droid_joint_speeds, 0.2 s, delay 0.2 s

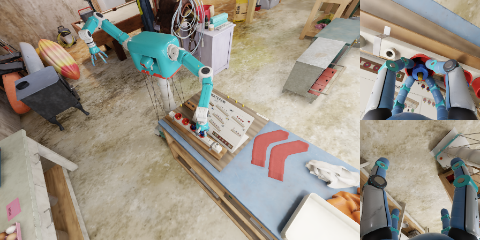R joints -5 127 23 118 131 -84 -54, 310 -374 1236, 1 1 -100, 1 100 1, 126, tips 0 -73 123, 72 0 123, 0 72 123, -72 0 123. L joints 34 78 -40 57 -91 79 -54, 409 677 948, 1 -1 -100, 79 -61 1, 33, tips 0 23 123, 23 0 123, 0 -23 123, -23 0 123. Torso joints 541. Base. Camera 923 964 1849, -46 -42 -78, -53 83 -14

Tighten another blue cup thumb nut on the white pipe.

[0.00, 0.00, 0.00, 0.00, 0.00, 0.00, 0.00, 0.00, 0.000, 0.000, 0.000, 0.000, 0.000, 0.000, 0.000, 0.000, 0.000, 0.000, 0.000, 0.000, 0.01, 0.00, -0.01, 0.00, -0.01, 0.00, 2.17, 0.74, 0.000, 0.000, 0.000, 0.000, 0.000, 0.000, 0.000, 0.000, 0.000, 0.000, 0.000, 0.000, 0.000, 0.000, 0.000, 0.00]
